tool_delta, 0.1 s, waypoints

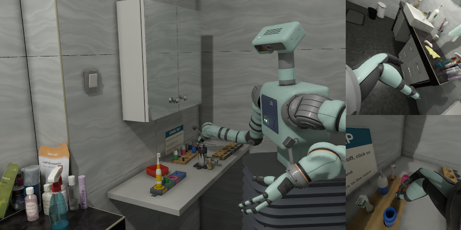R 143 589 1961, -53 80 28, 47 0 88, 2, tips 13 28 104, 13 48 106, 5 37 57. L 191 367 775, -66 37 66, 49 -45 74, 81, tips 13 10 103, 18 -89 104, 3 -89 105. Base. Camera 1401, 0 19 98, 100 3 0

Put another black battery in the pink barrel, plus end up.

R506500493500501499498t501514495i503487494m500500498 L500500500501499501500 B500501501
